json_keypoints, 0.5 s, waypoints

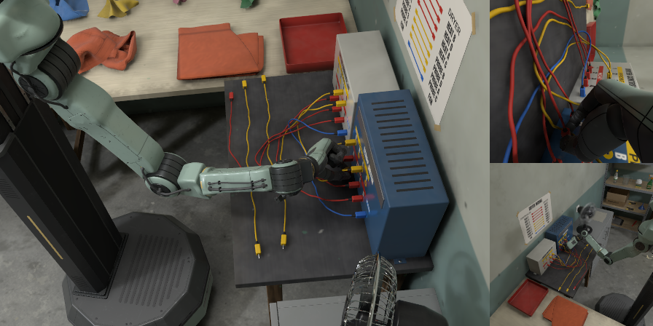R 759 91 49, 76 15 -64, -19 98 0, 1, tips 20 42 149, 21 69 150, 8 54 76, -13 51 68. Base. Camera 713 -761 1222, -16 58 -80, 98 17 -7
{"arm": {"points": [668.3, 73.2, 125.4, 761.2, 80.6, 49.1, 757.2, 101.1, 49.0], "thumb": [19.5, 41.6, 148.8], "index": [21.4, 69.4, 150.3], "middle": [8.4, 53.9, 75.5], "ring": [-13.4, 51.4, 67.6]}, "base": [0.0, 0.0, 0.000]}

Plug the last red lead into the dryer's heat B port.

{"arm": {"points": [676.7, 77.2, 123.7, 769.8, 84.4, 47.7, 766.1, 104.0, 47.7], "thumb": [21.4, 62.9, 141.8], "index": [25.5, 49.2, 142.5], "middle": [8.3, 53.1, 76.1], "ring": [-13.4, 51.5, 66.7]}, "base": [0.5, 0.0, 0.000]}
